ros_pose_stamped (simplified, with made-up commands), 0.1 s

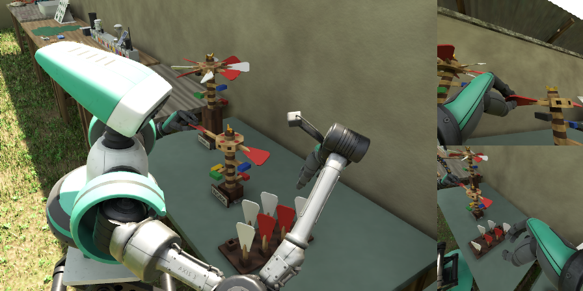R 471 -172 1136, -32 27 -91, 65 76 0, 24, tips 15 27 124, 24 66 125, 7 66 125, -9 40 66, -21 39 59. L 310 494 988, 81 -57 -17, -40 -32 -86, 0, tips 15 -37 124, 24 -50 126, 6 -53 124, -10 -43 56, -22 -42 51. Base. Camera 141 -841 1629, 17 86 -48, 98 -21 -3
right_pose: {position: {x: 0.4706, y: -0.1719, z: 1.1356}, orientation: {x: -0.338, y: -0.916, z: -0.073, w: 0.204}}
right_gripper: {position: 0.0242}
right_thumb: {thumb_x: 0.0150, thumb_y: 0.0269, thumb_z: 0.1241}
right_index: {index_x: 0.0237, index_y: 0.0664, index_z: 0.1254}
right_middle: {middle_x: 0.0066, middle_y: 0.0659, middle_z: 0.1252}
right_ring: {ring_x: -0.0095, ring_y: 0.0398, ring_z: 0.0662}
right_little: {little_x: -0.0211, little_y: 0.0388, little_z: 0.0593}
left_pose: {position: {x: 0.3104, y: 0.4939, z: 0.9880}, orientation: {x: -0.513, y: 0.565, z: -0.630, w: 0.143}}
left_gripper: {position: 0.0000}
left_thumb: {thumb_x: 0.0150, thumb_y: -0.0370, thumb_z: 0.1242}
left_index: {index_x: 0.0242, index_y: -0.0500, index_z: 0.1256}
left_middle: {middle_x: 0.0056, middle_y: -0.0528, middle_z: 0.1243}
left_ring: {ring_x: -0.0098, ring_y: -0.0429, ring_z: 0.0558}
left_little: {little_x: -0.0216, little_y: -0.0416, little_z: 0.0513}
base: {forward: 0.0000, left: 0.0000, turn_left: 0.000}

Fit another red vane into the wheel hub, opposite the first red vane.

right_pose: {position: {x: 0.4708, y: -0.1719, z: 1.1355}, orientation: {x: -0.338, y: -0.916, z: -0.073, w: 0.204}}
right_gripper: {position: 0.0243}
right_thumb: {thumb_x: 0.0150, thumb_y: 0.0262, thumb_z: 0.1241}
right_ring: {ring_x: -0.0095, ring_y: 0.0398, ring_z: 0.0663}
right_little: {little_x: -0.0215, little_y: 0.0387, little_z: 0.0586}
left_pose: {position: {x: 0.3121, y: 0.4950, z: 0.9887}, orientation: {x: -0.533, y: 0.551, z: -0.627, w: 0.142}}
left_thumb: {thumb_x: 0.0189, thumb_y: -0.0507, thumb_z: 0.1194}
left_index: {index_x: 0.0227, index_y: -0.0454, index_z: 0.1234}
left_middle: {middle_x: 0.0056, middle_y: -0.0478, middle_z: 0.1219}
left_ring: {ring_x: -0.0100, ring_y: -0.0427, ring_z: 0.0558}
left_little: {little_x: -0.0212, little_y: -0.0416, little_z: 0.0514}
base: {forward: 0.0000, left: -0.0002, turn_left: 0.000}
